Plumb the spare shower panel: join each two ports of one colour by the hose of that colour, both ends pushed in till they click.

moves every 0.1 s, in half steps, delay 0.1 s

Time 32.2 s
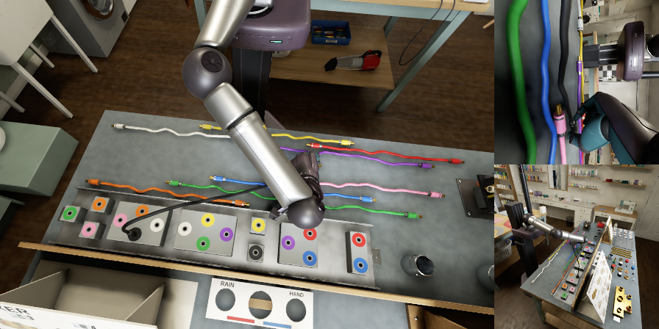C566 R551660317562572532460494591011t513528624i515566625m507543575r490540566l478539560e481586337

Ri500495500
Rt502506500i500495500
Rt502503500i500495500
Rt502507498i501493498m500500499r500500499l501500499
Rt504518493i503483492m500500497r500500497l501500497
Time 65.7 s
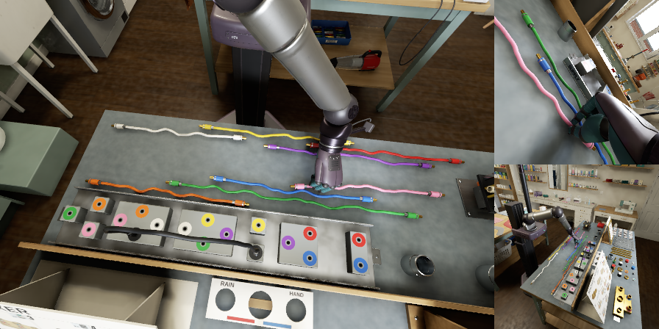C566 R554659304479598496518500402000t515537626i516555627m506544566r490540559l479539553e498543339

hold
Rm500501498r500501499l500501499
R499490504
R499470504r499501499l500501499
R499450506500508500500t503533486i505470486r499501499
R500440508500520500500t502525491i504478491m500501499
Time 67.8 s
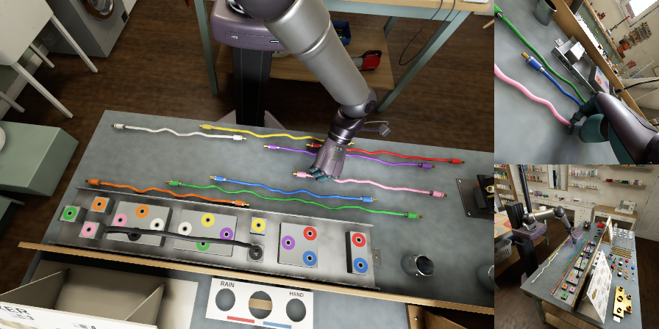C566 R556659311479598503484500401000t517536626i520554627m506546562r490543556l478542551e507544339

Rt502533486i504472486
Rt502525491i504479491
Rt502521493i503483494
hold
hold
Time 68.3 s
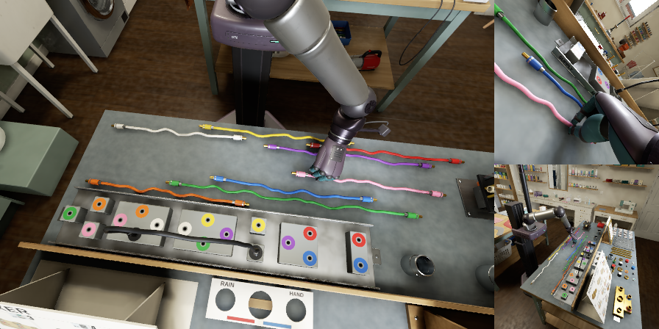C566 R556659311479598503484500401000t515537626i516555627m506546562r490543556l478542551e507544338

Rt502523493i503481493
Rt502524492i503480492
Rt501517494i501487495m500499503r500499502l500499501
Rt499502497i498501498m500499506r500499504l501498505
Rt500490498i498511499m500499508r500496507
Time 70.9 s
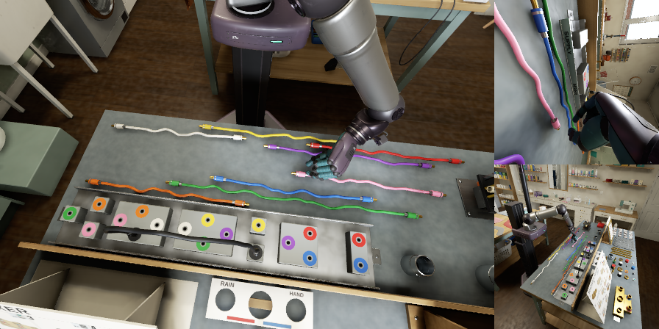C566 R546649313426567509488500401006t516532623i516562625m506544574r490540566l479539559e526546341

hold
hold
hold
R497522505493502503500
R494546507487506503500
R496558507487506503500
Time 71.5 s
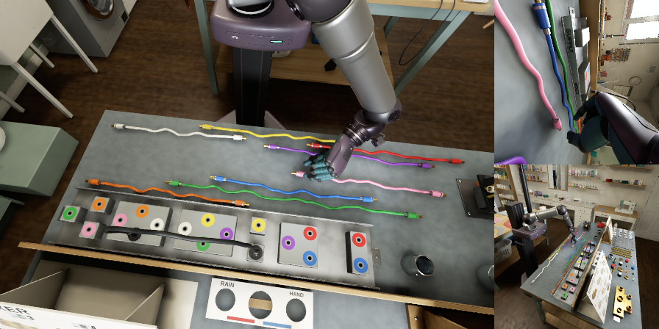C566 R545651312426567508488499401011t515528624i515566625m506544574r490540566l478539560e527547341

R497552503
R497532503
hold
R498502502
hold
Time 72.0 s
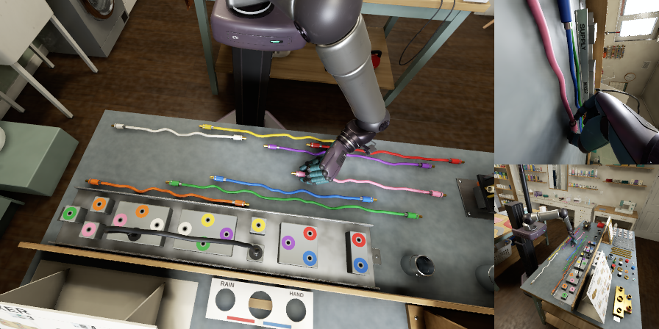C566 R545660313425566506485493401011t514528624i515566625m506544574r490540566l478539560e531556340

Rt501505500i500495500
hold
Ri501495500
Rt502505500i501495500
Ri501495500
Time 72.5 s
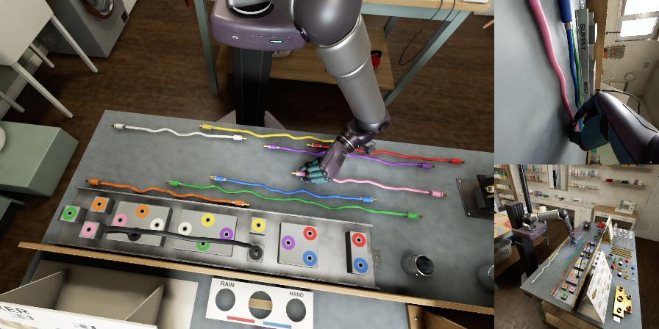C566 R545660313425566506485493401006t513532624i516561626m506544574r490540566l478539560e531556340

Rt502501500i500498500
Rt503512496i502488495m500500498r500500498l501500498
Rt504523491i504478490m500500497r500500497
Rt504527489i504475488m500500497l501500497
Rt503522491i502479491m500500497r500500497l501500497
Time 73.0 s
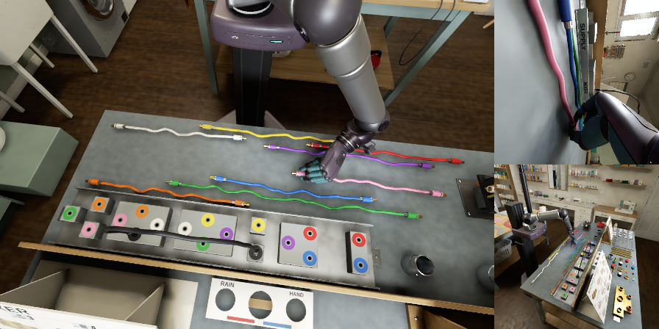C566 R545660313425566506485493401002t514534624i519558625m506544572r490540564l479539558e531556340

Rt504524490i501477489m500500497r500500497
Rt506527488i503474487m500500497r500500497l501500498
Rt505520493i503481492m500500497r500500497l500500498
Rt504512496i502488496m500500497l500500498
Rm500500497r500501497l500500498
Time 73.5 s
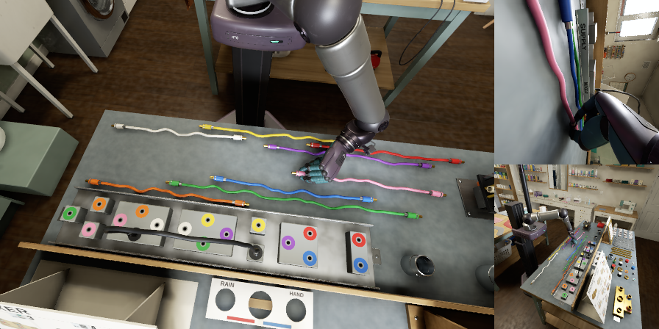C566 R545660313425566506485493401002t513534624i516558625m507544568r490540560l479539554e531556340

Rt504513496m500500497l500501498
Rm500500497r500501498l500501498
hold
Rm500501498r500501499l500501499
hold
R496482501t503516495i502486495r499501499l500501499
R491454502i503485494r499501499
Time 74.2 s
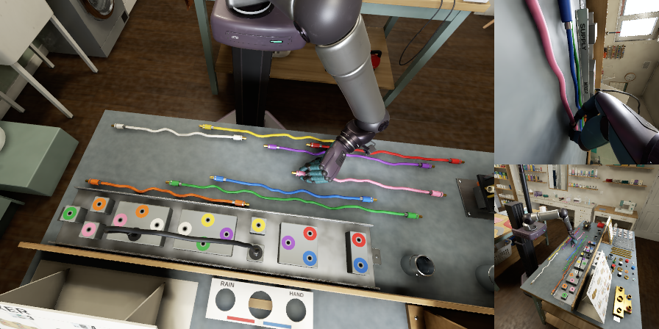C566 R545660313425566506485493401003t514533624i516559625m507545563r490541557l478541551e531556340

R461430501
R410426500r500502499
R361440499e397422503
R328460497
R315478503t503517494
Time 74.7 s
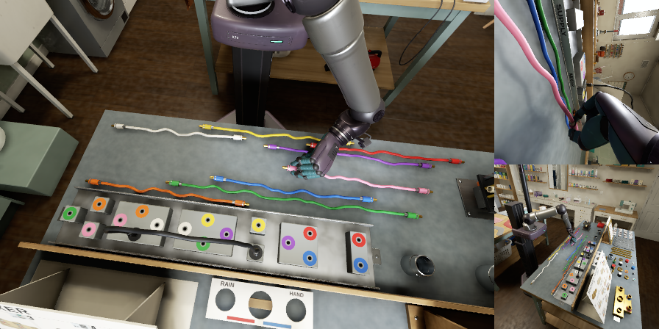C566 R533648312426567506486493401003t514533624i517558625m507545563r490543556l478542551e520543341

R311486508
R312490516e389450526
R313490521e394456531
R312492524e393460537
R311492526t503516495e398462542
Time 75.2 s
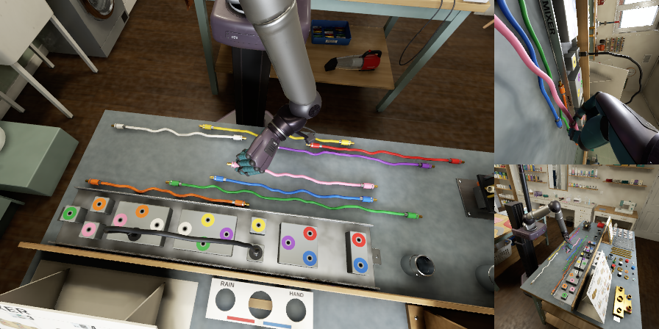C566 R492645313426567506485493401003t514534624i517559625m507545563r490543556l478542551e496530345

R311492526e399466549
R313492527e404470552
R313492527t503520493i502482493e405476556
R313490527t503524491i503478491e408480559
R311490526t504527489i504475488e412486562
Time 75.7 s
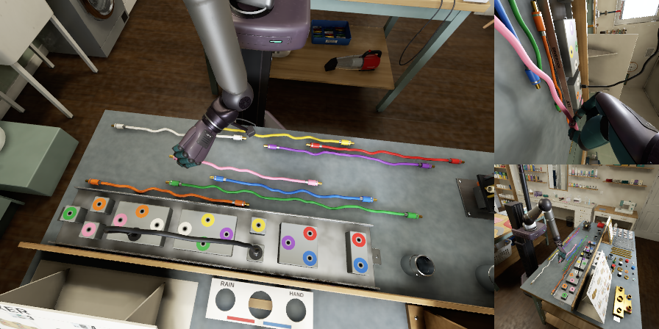C566 R451644318426566506485493401003t515533624i517558625m507545563r490543556l478542551e474523355

R312490524t505530486i506471485e416490563
R313492527t505533484i507468483e420498562
R313492527t505534483i507467482e422504562
R313492527e425512561
R314492525e425518561
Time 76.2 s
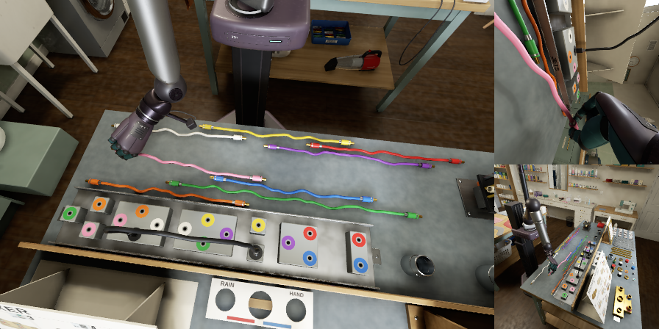C566 R410642323426566507485493401002t514535624i516558625m507545563r490543556l478542551e456522369

R314490525e424526563
R314490525e424534563
R316490523e426546561
R318490514e427558557
R366490486494498490500
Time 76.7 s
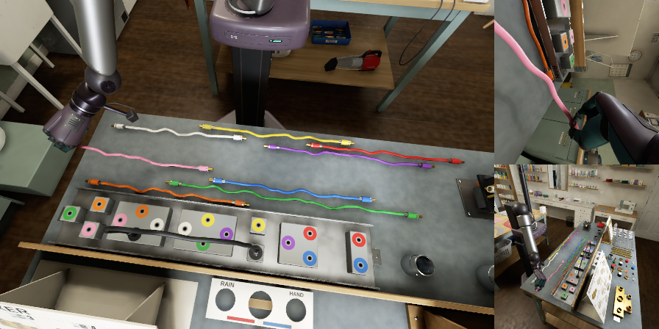C566 R369641328426567507485493401002t514535624i516558625m507545563r490543556l478542551e439528382

R447490445486494472500
R521490417478490454500
R555488412470488442500
R559488423468492435500
R552486434464498432500
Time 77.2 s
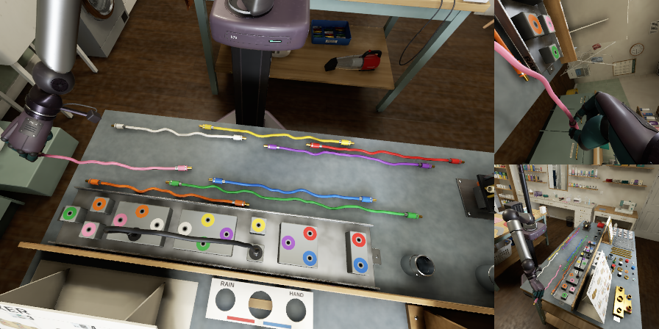C566 R358641316443582496487487402002t514535624i516558625m507545563r490543556l478542551e427538396

R549486437467502431500
R549490437469506431500
R549492437471512430500
R549496437475516429500t505530486i506470484
R549498437479518430500t504524490i505476489m500500499
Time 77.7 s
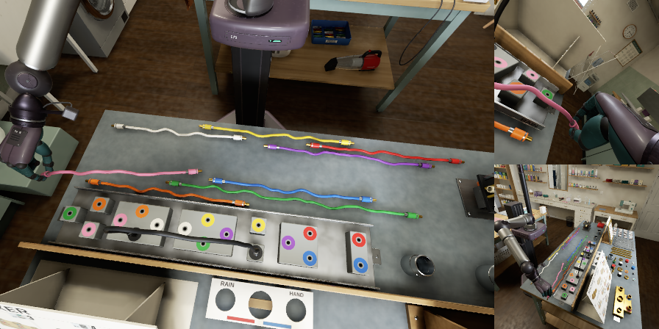C566 R370640302489596476474474407002t514535624i516558625m507545563r490543556l478542551e418556410

R551500438482520428500t503516495i503484494r500500499l500501499
R552500436484522429500t504515495i503485494l500501500
R555500432487522429500
R562502426491522432500m500500501
R570502418494520437500
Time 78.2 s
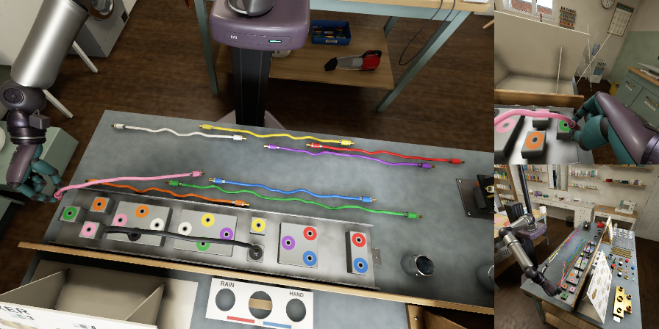C566 R383640287534586462448483416003t512533624i517558625m507545562r490543555l478542550e417567402

R572506418495516450500
R562510428497510470500
R544512451
R524508477t506519494i502484494r500500501
R510502494t507522492i503481492
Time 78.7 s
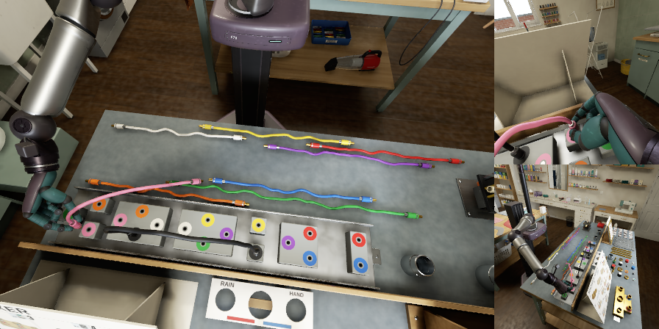C566 R397641271556570455437500422003t512533624i517558625m507545563r490543555l478542550e421572389

Rt507521492i502482492
Rt506516494i500486494
Rt507516494i498486494
Rt508521492i502483493
R504498501t508525490i503480491
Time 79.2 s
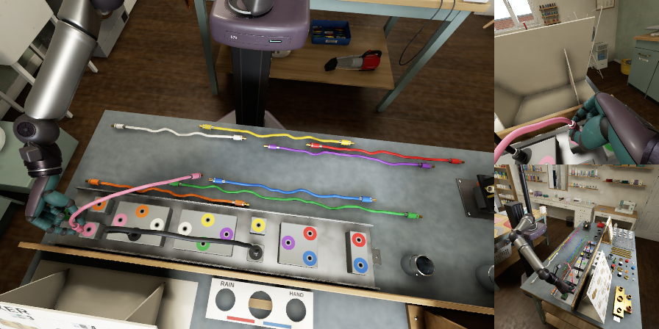C566 R398642270556570455437500422003t512533624i516558625m507545563r490543556l478543551e421573389

R506496501t508528488i504476489
Rt508531486i505473487
Rt509534484i506470485
Rt509533485i505471485
Rt509534484i505470484
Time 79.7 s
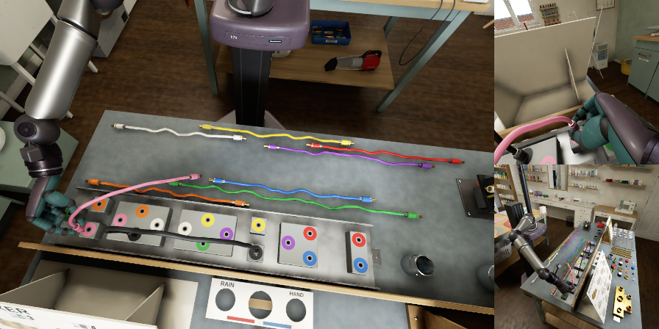C566 R398641269556570455437500422002t513534624i517558625m507545563r490543556l478543551e421572389

Rt510536482i506469483
hold
hold
hold
hold
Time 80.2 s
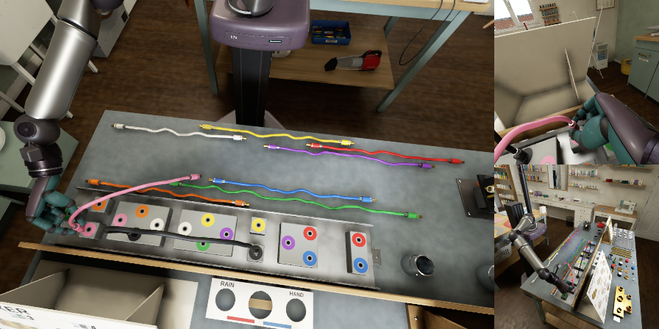C566 R398641270556570455437500422002t513534624i516557625m507545563r490543556l478543551e421572389

hold
hold
R507504504
R511508505
R511512505
R507510504
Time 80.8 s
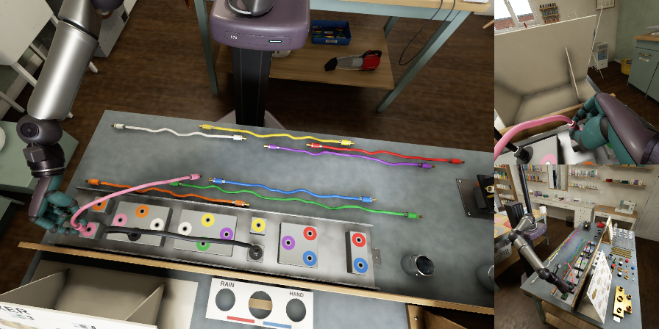C566 R399642270556570455437500422002t513534624i516557625m507545563r490543556l478543551e421573389

R503510503t510529487i505476488m500500499r500500499
R502508502
R502508502t510533484i506473486
R502506500t509536482i507470484
Rt508536482m500500501
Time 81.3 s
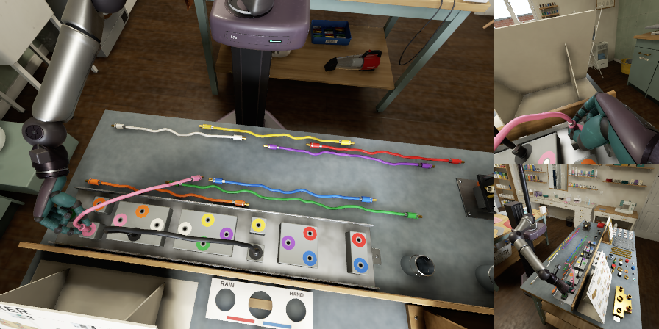C566 R399645270556570454437500422003t515533624i516558625m507545562r490543555l478542551e421574389

hold
hold
R503500503
hold
hold
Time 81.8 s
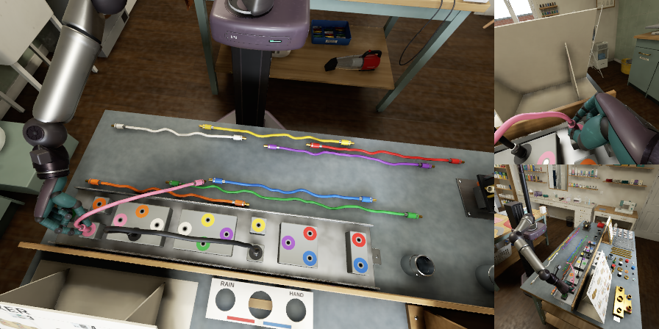C566 R399645270556570454437500422002t515534624i516557625m507545563r490543555l478542551e421575389

R499504504
R495508505
R495512505
R499514504
Rt505536482
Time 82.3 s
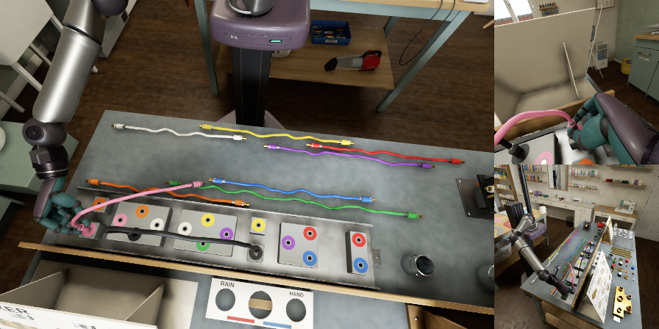C566 R398646270556569454437499422002t517534624i516557625m507545563r490543555l478542551e421576389

hold
hold
hold
R503498505
R503486505t503536482
R503478505
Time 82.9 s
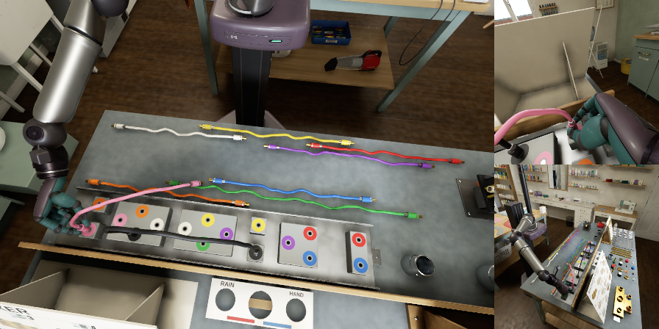C566 R398646270556569454437499422002t517534624i516558625m507545563r490543555l478542551e421576389

R503474503
R502478502i507469483
Rt505529487i505475488m500500499
Rt504521492i503483493l500500499
Rt504517494i502487495
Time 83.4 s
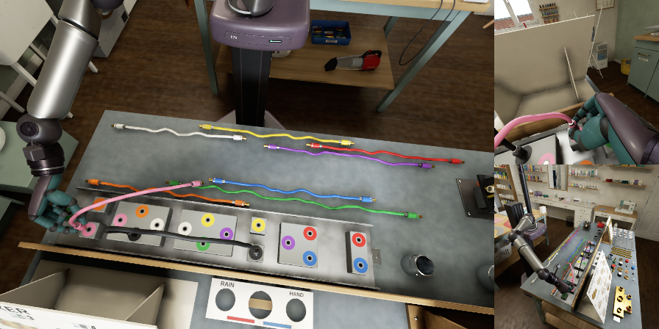C566 R398642270556570454437500422002t514534624i516558625m507545562r490543555l478542551e421573390

Rt504520492i503483493
Rt504517494i502486495l501500501
Rt505518494i503484494m500500501
Rt505522492i503480492
Rt506526490i504477490
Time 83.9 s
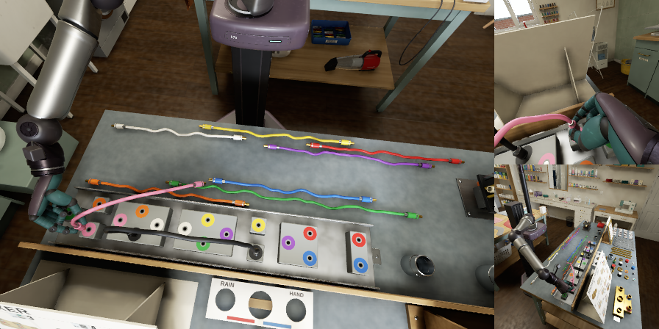C566 R398642270556570455437500422003t513534624i516559625m507545562r490543555l478542551e421573390

Rt505522491i503481492
Rt506525490i504477490
Rt506524491i504478491
Rt506518494i503484494m500500499
Rt506516495i502486495
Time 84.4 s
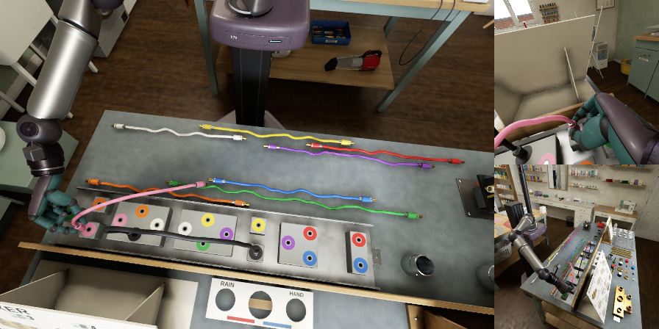C566 R398642270556570455437500422002t512534624i516558625m507545563r490543555l478543551e421573390

Rt506520493i503482493
Rt506524490i503479491m500500501
Rt506522491i503481492
R508500502t507526489i505477490
R512504503t507529487i505474487
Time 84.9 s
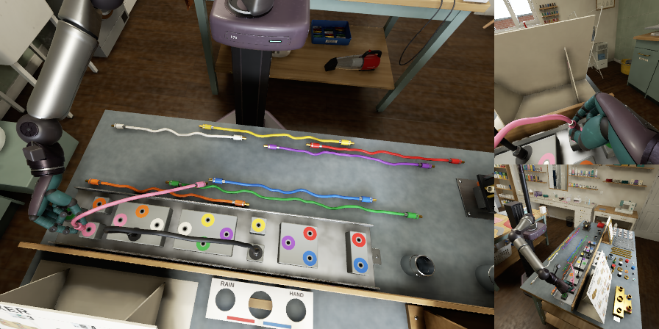C566 R398642270556570455437500422002t513534624i516559625m507545563r490543555l478543551e421573390

R510506502t508532485i506471485
R506508501t508531485
R504508501t507524490i504479491m499500499
R504508501t506518494i502484494l500500499
R502506500t507521492i504481492
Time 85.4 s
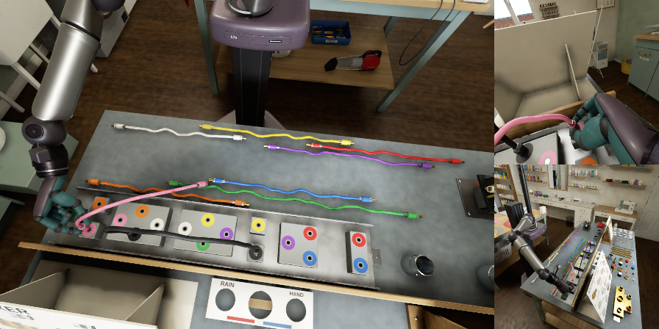C566 R400644270556570455437500422002t513534624i516558625m507545562r490543555l478542551e421574390

R502506502t507525490i505477490l500499500
Rt507529487i505474487
R502502502t505523491i502480491
Rt505522491i503481492
Rt506526489i504478490
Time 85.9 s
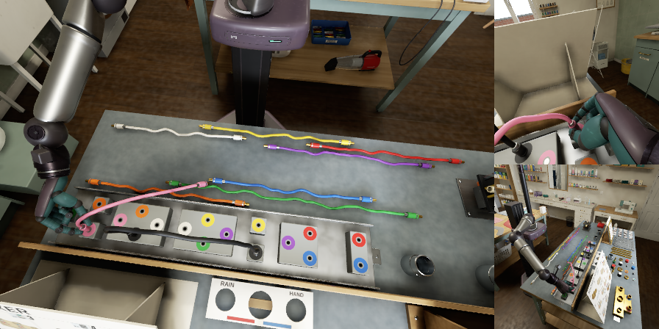C566 R400645270556569454437500422002t514534624i516558625m506545562r490543555l478542550e421575389

Rt506529487i505474488m500500501
Rt507534483i506470484
R498502502t507535482i505468482
R493504503
R493508503
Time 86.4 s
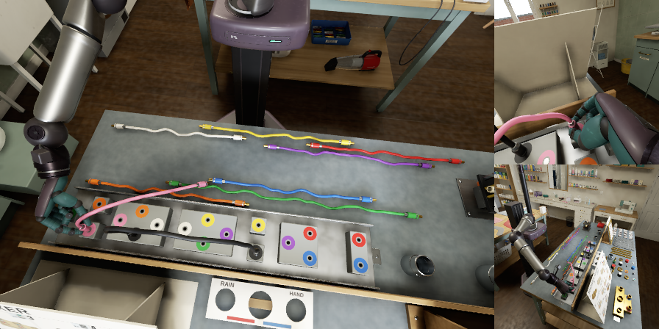C566 R399645270556569454437500422002t514535623i517558625m506545563r490543555l478542550e421575389

R497512505
hold
R501510504502500500500
hold
hold
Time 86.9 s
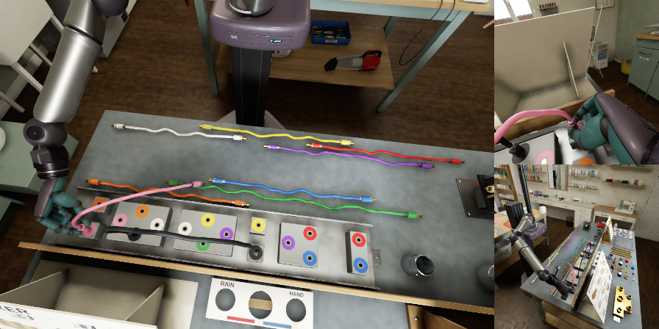C566 R399646270556569454437500422002t516535624i516558625m506545563r490543555l478542550e421576389

R501496504t504534483i506468483
R501486504
R501478504
R501474504
R501478504
